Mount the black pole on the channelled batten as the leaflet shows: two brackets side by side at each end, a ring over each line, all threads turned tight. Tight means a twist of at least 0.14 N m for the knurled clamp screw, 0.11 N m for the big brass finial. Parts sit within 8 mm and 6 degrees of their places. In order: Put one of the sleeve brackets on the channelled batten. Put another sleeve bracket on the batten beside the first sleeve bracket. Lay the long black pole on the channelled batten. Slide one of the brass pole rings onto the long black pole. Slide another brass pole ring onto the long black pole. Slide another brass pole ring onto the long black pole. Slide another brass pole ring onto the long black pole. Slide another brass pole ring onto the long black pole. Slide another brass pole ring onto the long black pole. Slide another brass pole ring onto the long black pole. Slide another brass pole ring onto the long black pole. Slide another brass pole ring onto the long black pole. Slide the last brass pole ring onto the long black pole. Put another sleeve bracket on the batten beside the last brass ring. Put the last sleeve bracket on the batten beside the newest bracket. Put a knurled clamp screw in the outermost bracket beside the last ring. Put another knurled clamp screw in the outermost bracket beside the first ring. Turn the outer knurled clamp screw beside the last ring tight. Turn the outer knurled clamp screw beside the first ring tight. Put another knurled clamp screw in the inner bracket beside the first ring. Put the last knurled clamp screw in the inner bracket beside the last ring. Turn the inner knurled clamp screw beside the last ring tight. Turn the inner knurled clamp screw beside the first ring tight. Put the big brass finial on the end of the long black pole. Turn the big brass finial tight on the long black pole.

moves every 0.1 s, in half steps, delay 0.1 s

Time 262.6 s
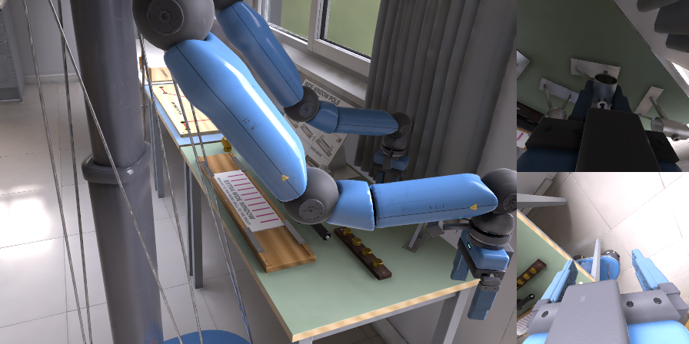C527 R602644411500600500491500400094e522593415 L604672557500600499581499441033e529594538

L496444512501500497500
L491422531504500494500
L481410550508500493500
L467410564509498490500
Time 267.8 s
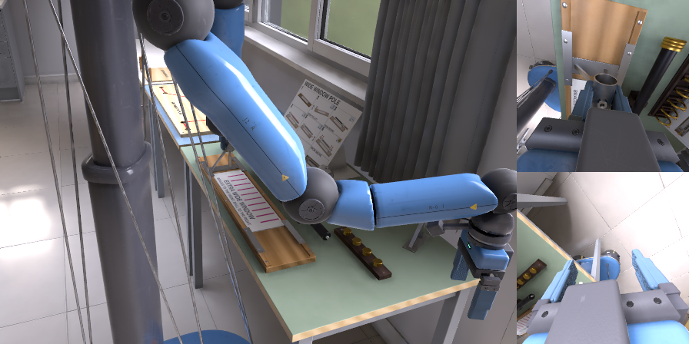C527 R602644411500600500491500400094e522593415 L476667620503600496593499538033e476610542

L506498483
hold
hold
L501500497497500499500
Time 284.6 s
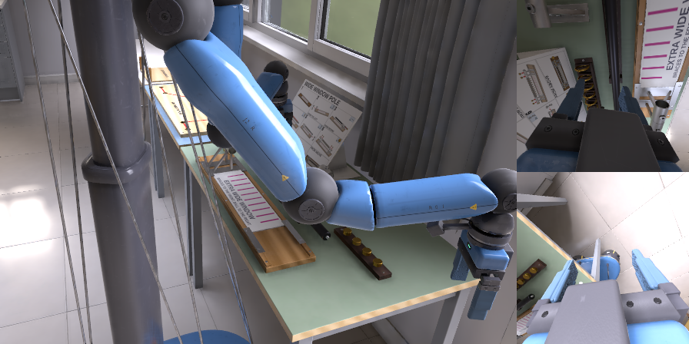C527 R602644411500600500491500400094e522593415 L524647596510599508401511493060e477611526

L561508403501504502500
L560510400501504502500
L557512399
L557512397498502501500
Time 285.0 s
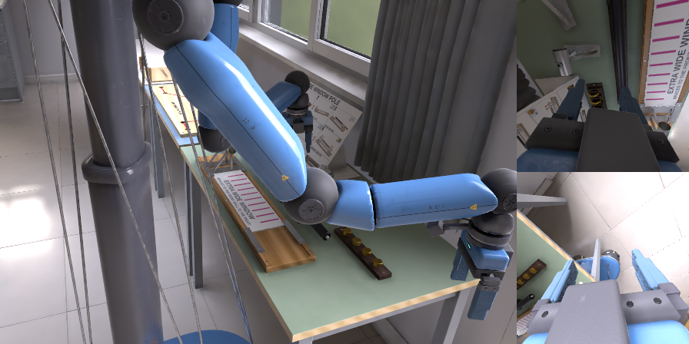C527 R601644411500600500491500400094e522593415 L537649574509599510400509496060e471611520

L555512397499502503500
L551514394
L549514393496500501500
L546516392494502502500
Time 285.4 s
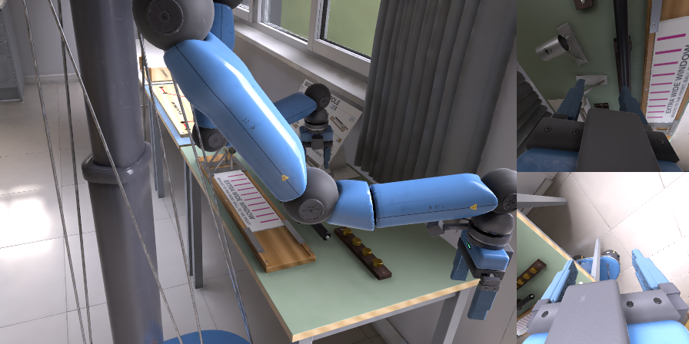C527 R601644411500600500491500400094e522593415 L548652551507599509400508497060e470611522

L546516390497502503500
L544516391497502503500
L541518390
L538518389496500501500
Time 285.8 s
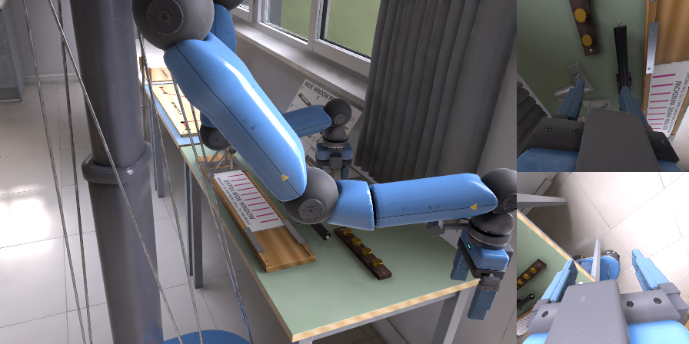C527 R601644411500600500491500400094e522593415 L558655527505600508400505499060e476611525

L535518386494502502500
L533518386495502504500
L531520385495502504500
L526520385494502502500
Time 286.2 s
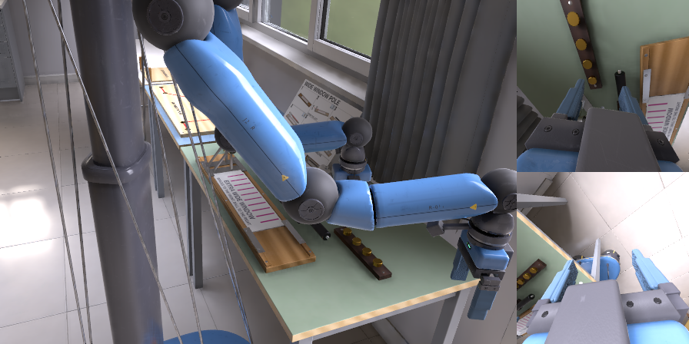C527 R601644411500600500491500400094e522593415 L565659502503600506400503500060e487611521

L524520384494502502500
L519520383496504501500
L516522385496504501500
L511522384495504504500
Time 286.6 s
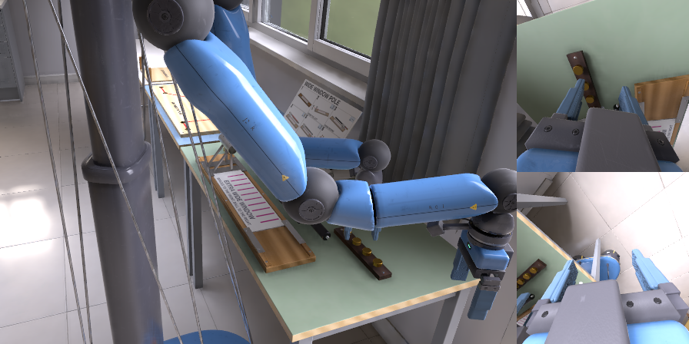C527 R602644411500600500491500400094e522593415 L569664477502600503400502503060e497608513

L508522383495504504500
L503522385496506501500
L497522392496506501500
L493520410496504501500
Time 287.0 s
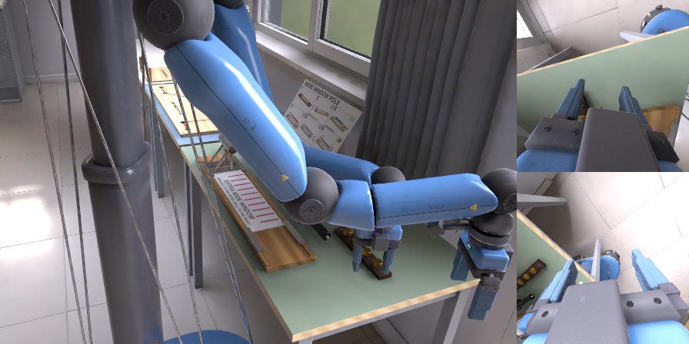C527 R602644411500600500491500400094e522593415 L569669452500600501400500507060e507603501

L494514436498504501500
L496506461
hold
L501500497
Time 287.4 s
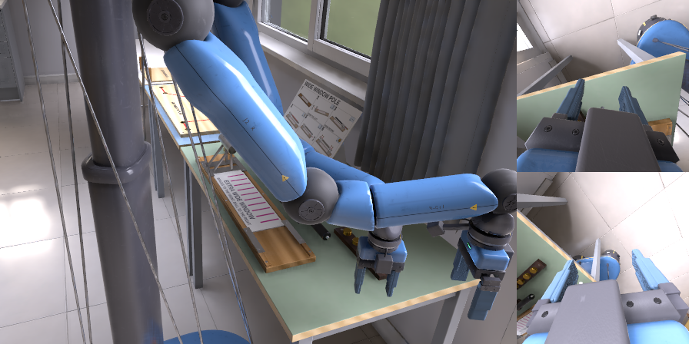C527 R601644411500600500491500400094e522593415 L568671443500600500400500509060e510600495

hold
hold
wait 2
L501500502
hold
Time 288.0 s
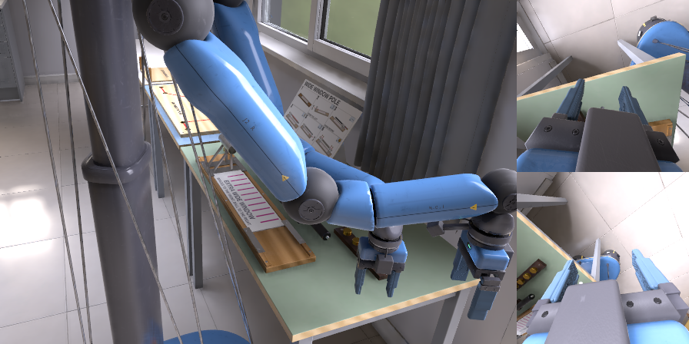C527 R601644411500600500491500400094e522593415 L569671443500600500400500509060e510600495

hold
hold
B499502501
B498506505
B495513510
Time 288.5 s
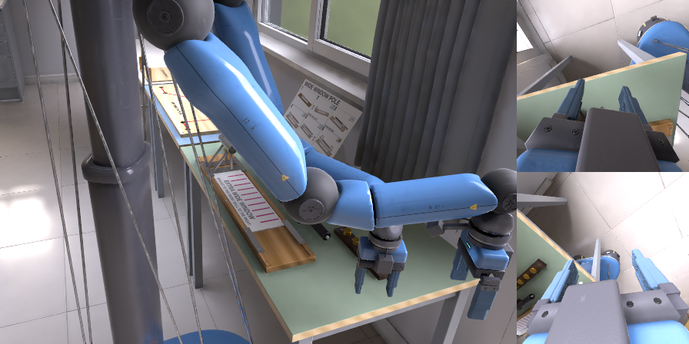C527 R602644412500600500492500400094e522593416 L569671444500600500400500508060e509600497

B492520516
B489527520
B487533525
B485538529
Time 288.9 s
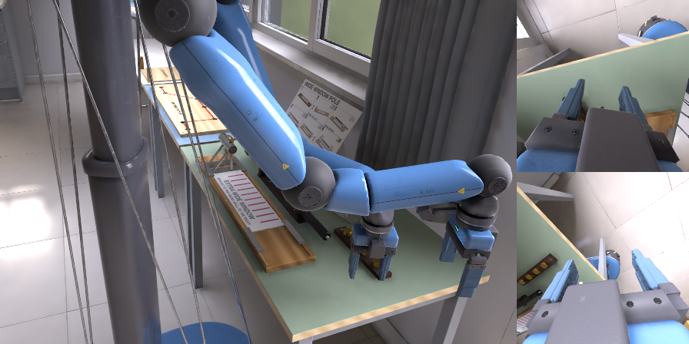C527 R601644433500600500498500400094e522593432 L567671463500600500400500502060e504600511

B483542533
B481546536
B479549538
B478551540
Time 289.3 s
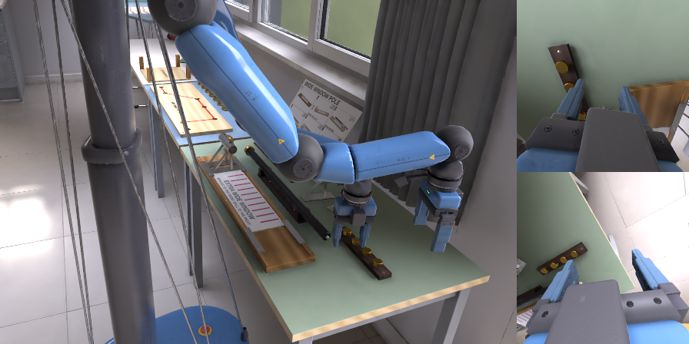C527 R598644470500600500509500400094e519593460 L560671496500600500400500491060e493600537

B478552541
B478552541
B478552541
B479551540
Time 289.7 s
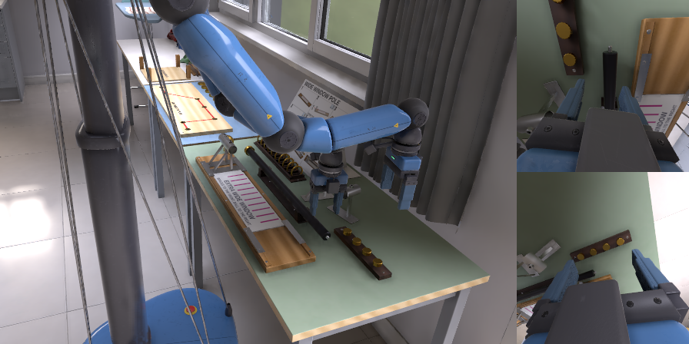C527 R589644513500600500521500402094e512593492 L548671533500600500402500479060e476600565

B480549538
B481545536
B482541533
B485537529
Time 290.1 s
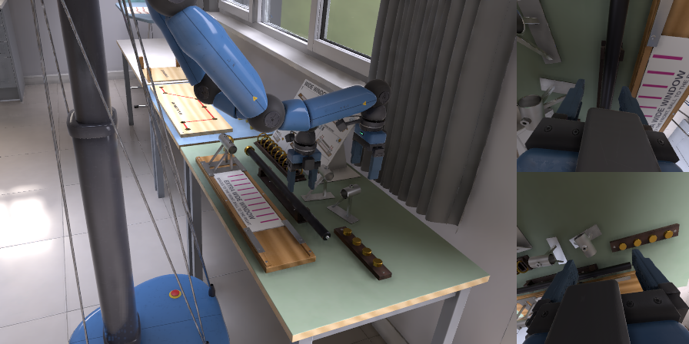C527 R576644548500600500532500405094e502593519 L534671564500600500405500468060e459600588

L500500496500500500500 B487532525
L501500497 B490526520
B492520515
B495513510
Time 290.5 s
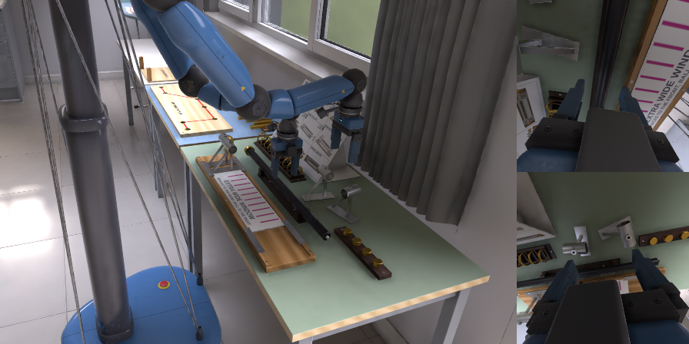C527 R567644568500600500538500407094e495593535 L523671582500600499407500462060e447600601

B498506505
hold
hold
hold
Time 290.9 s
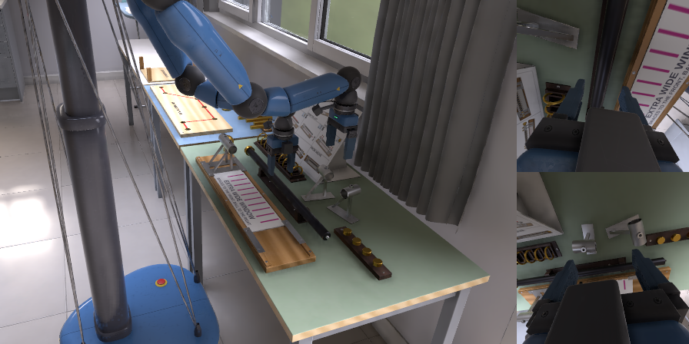C527 R566644570500600500539500408094e494593537 L522671583500600500408500461060e446600602

hold
hold
hold
hold
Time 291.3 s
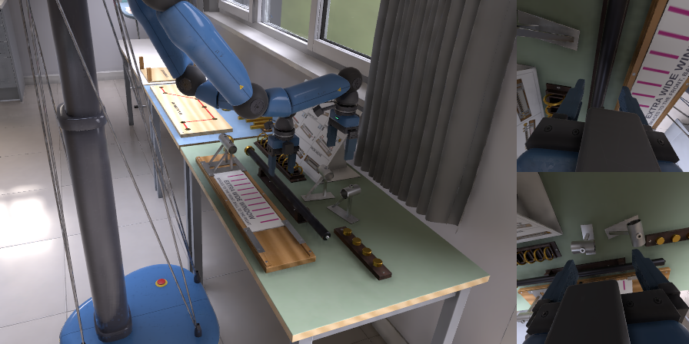C527 R566644571500600500539500408094e494593537 L522671584500600500408500461060e446600602

hold
hold
L502522499
L504542499
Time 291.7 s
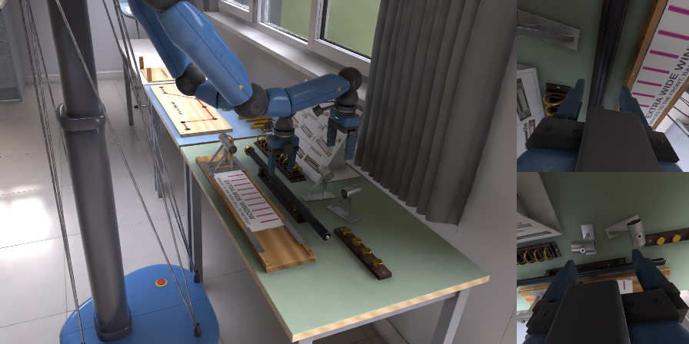C527 R566644570500600500539500408094e494593537 L523673583500600500408500461060e446600602

L504550499
L502550499500502500500
L499546498
L499536498
